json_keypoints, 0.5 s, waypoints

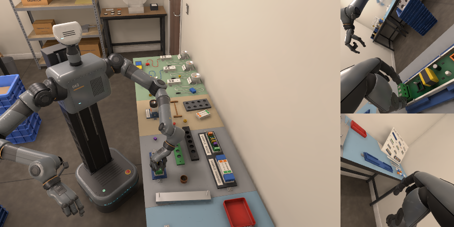R 585 -391 156, 32 -14 -94, 94 19 29, 29, tips 16 15 123, 26 77 125, 6 44 75, -13 40 67. L 630 37 50, 27 -20 -94, 42 91 -7, 15, tips 17 -24 124, 25 -66 124, 6 -44 64, -14 -43 57. Base. Camera 1154 -430 1050, -52 55 -65, 72 69 0
{"right": {"points": [546.8, -374.4, 268.3, 561.9, -396.0, 148.7, 607.7, -386.8, 162.7], "thumb": [16.5, 15.4, 123.4], "index": [26.3, 77.2, 124.7], "middle": [5.6, 44.2, 74.7], "ring": [-13.1, 40.3, 66.8]}, "left": {"points": [596.6, 60.3, 163.4, 636.8, 52.3, 49.3, 622.3, 20.8, 51.7], "thumb": [17.4, -23.8, 123.5], "index": [25.2, -65.7, 124.4], "middle": [5.6, -44.5, 63.6], "ring": [-13.6, -43.2, 56.7]}, "base": [0.0, 0.0, 0.000]}

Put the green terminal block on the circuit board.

{"right": {"points": [547.4, -374.3, 268.6, 562.5, -395.6, 149.0, 608.5, -386.4, 163.2], "thumb": [16.6, 15.4, 123.4], "index": [26.3, 76.7, 124.7], "middle": [5.6, 44.2, 74.8], "ring": [-13.2, 40.4, 66.6]}, "left": {"points": [596.7, 59.9, 154.6, 633.8, 45.3, 41.0, 625.5, 27.1, 42.3], "thumb": [18.4, -36.8, 120.5], "index": [24.2, -53.0, 120.6], "middle": [5.6, -44.5, 63.5], "ring": [-13.5, -42.8, 56.7]}}
